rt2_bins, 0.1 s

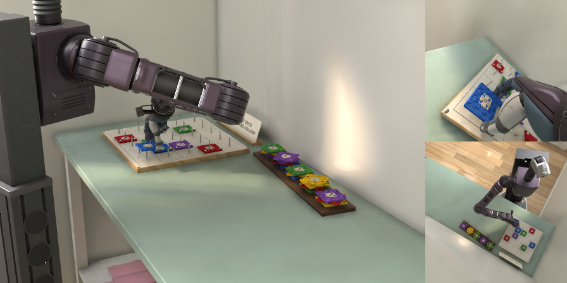R 357 7 65, 0 0 -100, 37 93 0, 54, tips 12 5 104, 20 72 105, 5 72 105, -9 35 49, -18 34 45. Base. Camera -774 -1384 717, 66 67 -34, 71 -70 -1

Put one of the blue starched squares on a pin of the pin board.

0 128 128 127 128 128 128 130 128 128 128 128 128 128 128 128 128 128 128 128 128 128 128 128 128 128
